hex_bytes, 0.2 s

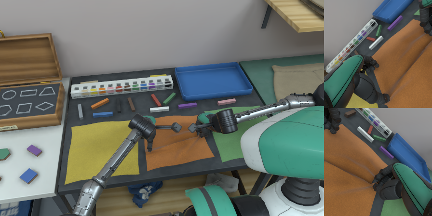R 160 778 615, -1 100 1, -24 -1 97, 0, tips 18 48 121, 24 59 125, 5 57 124, -12 53 122, -27 55 109. L -38 763 587, 0 100 1, 0 1 -100, 76, tips 15 -1 124, 21 -92 125, 4 -92 125, -13 -93 122, -27 -91 109. Base. Camera 1593, 1 72 70, 100 -1 0

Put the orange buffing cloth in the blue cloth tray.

800800800800800800FFF8008008008008008008008008008008008008008008007FE7FE81680080080034E800800800800800800800800800800800800800800800800800800
